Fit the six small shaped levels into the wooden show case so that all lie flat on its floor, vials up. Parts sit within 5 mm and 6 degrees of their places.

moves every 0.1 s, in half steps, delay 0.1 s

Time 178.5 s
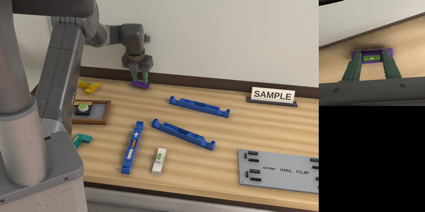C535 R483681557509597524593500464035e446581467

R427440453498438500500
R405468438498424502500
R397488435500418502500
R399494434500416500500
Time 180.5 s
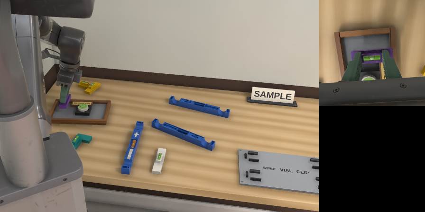C535 R416675513475597500502501600035e423557443

R500516498
R500520498
R500522498
R502520498
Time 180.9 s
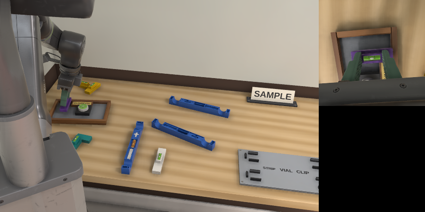C535 R416680513475597500502501600035e423559445

R502514498
R499508496
hold
hold
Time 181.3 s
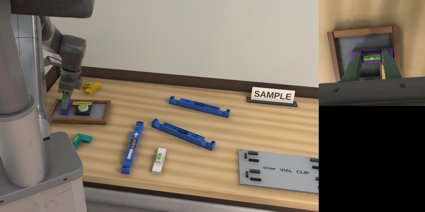C535 R417682513475597500502500600035e423560447

R500500498
hold
R500502498500500500510
R500502498500500500506
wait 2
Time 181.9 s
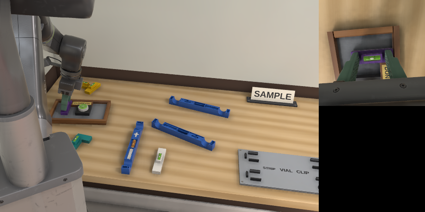C535 R416683513475597500502500600043e423560448

R500498498
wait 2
R500484498
R502470502500502500500
R513460525499510496500
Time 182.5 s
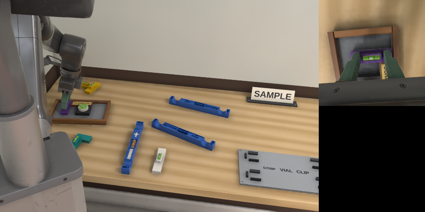C535 R416681514475597500502500600041e423560447

R525462551501518490509
R536472578498526484500
R546486593497532480500
R549496599497536480500
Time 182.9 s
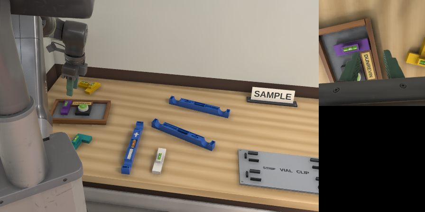C535 R423674527484599502517501598048e423561449

R548502595495536480500
R541506583496530484500
R533512568496522488500
R524514545499514492500
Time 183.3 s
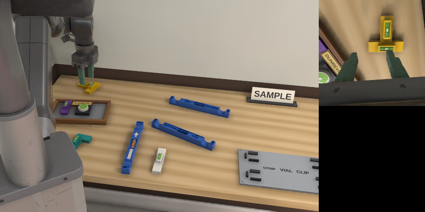C535 R432675546497600501540501591050e424573462

R513516523499508496500
R505508507
hold
hold
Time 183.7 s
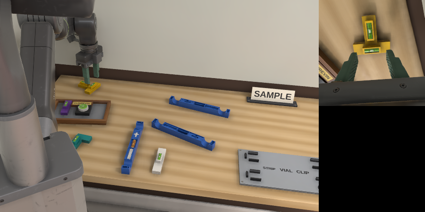C535 R435678552499600500545501589050e424580468

hold
R498508496
R498518496
R498526498500498498500
R500526498500498498493
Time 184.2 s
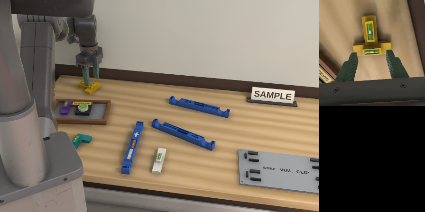C535 R435680551499600500545500589050e424580469

R500522498
R499514496
hold
hold
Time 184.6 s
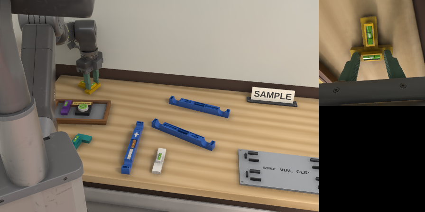C535 R435685551500600500544500590043e424583470

hold
R500498498500500500483
hold
hold
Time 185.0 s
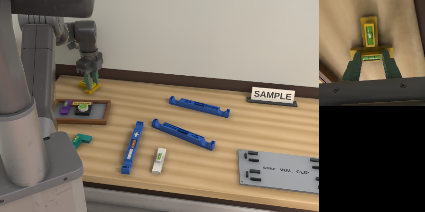C535 R435685551500600500544500590035e424583470

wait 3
R500482498
R499464494500504500500
R495440476502518500500
R488426455502534500500
